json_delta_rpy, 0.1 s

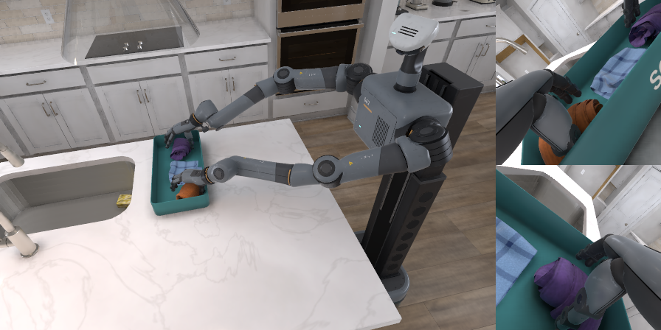R 829 -374 44, 25 -3 -97, 96 -11 25, 94, tips 16 -8 123, 29 102 125, 6 102 125, -18 102 121. L 807 -90 38, 32 -16 -93, -82 44 -36, 88, tips 17 8 123, 28 -96 125, 6 -96 125, -17 -97 121. Base. Camera 714 810 899, -12 -74 -66, -98 20 -5

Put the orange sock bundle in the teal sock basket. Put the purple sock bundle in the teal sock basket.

{"right": {"position": {"x": 0.3, "y": 0.2, "z": 1.6}}, "left": {"position": {"x": 0.2, "y": 0.0, "z": 1.0}, "grip": 0.90, "thumb": {"thumb_x": 0.1, "thumb_y": -1.1, "thumb_z": 0.1}}}
